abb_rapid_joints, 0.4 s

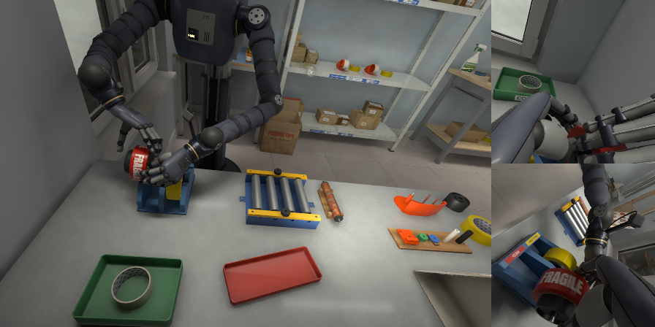R joints 66 5 -61 51 86 -66 -83, 644 55 185, 33 10 -94, -33 94 -2, 90, tips 15 -7 124, 21 97 127, 4 99 125, -13 101 122, -27 99 105. L joints 37 29 -46 72 64 -17 52, 693 102 153, 26 -86 -45, -96 -29 0, 10, tips 16 -32 125, 21 -57 126, 4 -58 125, -12 -51 122, -28 -53 109. Torso joints 715. Base. Camera 1115 471 628, -77 -14 -62, -29 95 14
T_ROB_R: MoveAbsJ [65.8,5.4,-61.4,51.3,85.6,-66.1,-83.5], vmax, fine, tool0;
T_ROB_R: g_MoveTo 90.0;
T_ROB_R: Set_thumb [15.2,-6.6,124.3];
T_ROB_R: Set_index [20.7,97.4,126.7];
T_ROB_R: Set_middle [3.9,99.5,125.3];
T_ROB_R: Set_ring [-12.9,100.5,121.7];
T_ROB_R: Set_little [-27.5,98.5,105.4];
T_ROB_L: MoveAbsJ [36.9,28.6,-45.7,71.9,64.4,-17.3,51.5], vmax, fine, tool0;
T_ROB_L: g_MoveTo 10.2;
T_ROB_L: Set_thumb [15.7,-32.3,124.7];
T_ROB_L: Set_index [21.4,-56.7,126.4];
T_ROB_L: Set_middle [4.0,-58.4,125.5];
T_ROB_L: Set_ring [-12.4,-51.3,121.8];
T_ROB_L: Set_little [-27.7,-52.9,109.4];
Set_torso [714.6];
Set_base [0.0,0.0,0.0];

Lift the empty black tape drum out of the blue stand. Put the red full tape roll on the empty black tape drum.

T_ROB_R: MoveAbsJ [65.7,5.2,-61.1,50.9,85.9,-66.0,-83.8], vmax, fine, tool0;
T_ROB_R: g_MoveTo 69.8;
T_ROB_R: Set_thumb [15.2,6.4,124.3];
T_ROB_R: Set_index [21.4,87.7,125.3];
T_ROB_R: Set_middle [3.9,87.5,125.3];
T_ROB_R: Set_ring [-12.9,88.6,121.7];
T_ROB_R: Set_little [-27.5,87.5,109.4];
T_ROB_L: MoveAbsJ [37.5,28.7,-46.3,71.6,65.4,-17.7,50.7], vmax, fine, tool0;
T_ROB_L: g_MoveTo 0.0;
T_ROB_L: Set_thumb [16.7,-32.3,124.7];
T_ROB_L: Set_index [21.4,-56.7,127.4];
T_ROB_L: Set_middle [4.0,-57.4,125.5];
T_ROB_L: Set_ring [-12.1,-50.0,121.2];
Set_base [-0.1,0.0,0.0];
